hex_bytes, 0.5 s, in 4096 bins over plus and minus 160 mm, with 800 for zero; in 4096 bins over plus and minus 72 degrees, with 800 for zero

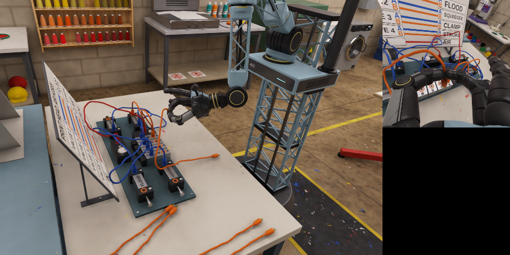R -47 538 941, -93 37 5, -3 -22 98, 0, tips 0 -16 158, 30 103 172, 0 5 161, -30 104 172. Base. Camera 746, 4 54 84, 100 -8 0

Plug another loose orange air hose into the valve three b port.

594833AFF7F0904934FFF8008047FD8008427DF8007EA7F980083C7D7800800800
